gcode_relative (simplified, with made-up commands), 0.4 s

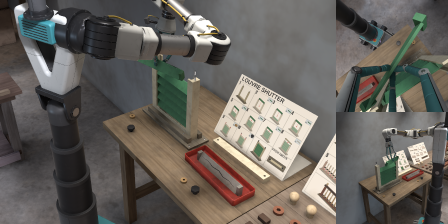R 484 -103 365, -22 13 -97, 98 -2 -22, 2, tips 0 -10 199, 4 5 198, -5 4 198. Base. Camera -870 -965 1206, 71 42 -56, 52 -86 0

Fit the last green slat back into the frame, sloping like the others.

G91 G1 X58.5 Y-25.1 Z-1.4 A-2.0 B4.6 C-11.9 S6.9
